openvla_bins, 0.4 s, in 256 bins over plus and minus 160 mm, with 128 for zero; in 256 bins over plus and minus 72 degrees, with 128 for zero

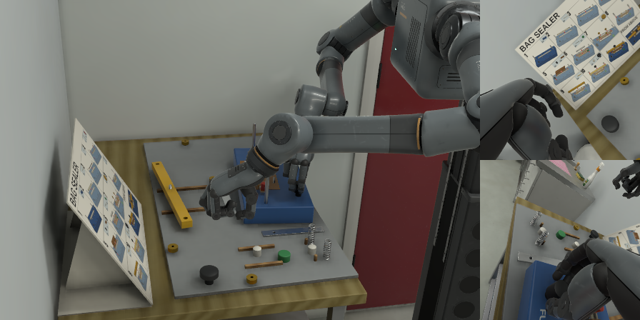R 156 61 1583, -4 89 45, -33 41 -85, 27, tips 17 25 124, 25 69 125, 6 69 124, -13 41 62. L -23 117 1201, -2 90 44, 100 1 4, 14, tips 17 -25 107, 26 -67 109, 6 -43 75, -13 -40 66. Base. Camera 840, 3 -90 -44

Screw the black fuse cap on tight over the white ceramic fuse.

127 128 130 131 63 96 72 128 128 128 128 128 128 128 128 128 128 128 129 128 128 128 128 128 128 37 128 128 128 128 128 128 128 128 128 128 128 128 128 128 128
